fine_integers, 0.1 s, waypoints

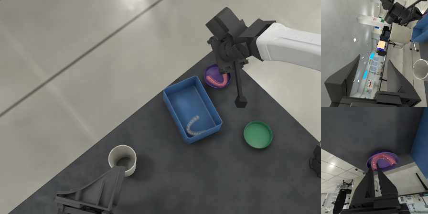R 414 -266 818, 37 -12 -92, 31 95 0, 12. L 312 136 1037, 62 -76 20, 15 -14 -98, 75. Camera 155 159 1752, 28 -22 -93, -61 -79 0
41429,-26598,81822,4305,27108,-888,1218,31200,13552,103653,-5470,16121,-19551,7457

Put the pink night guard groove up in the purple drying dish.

41620,-26573,81751,4305,27108,-888,253,31297,13497,103704,-5479,16038,-19550,7457
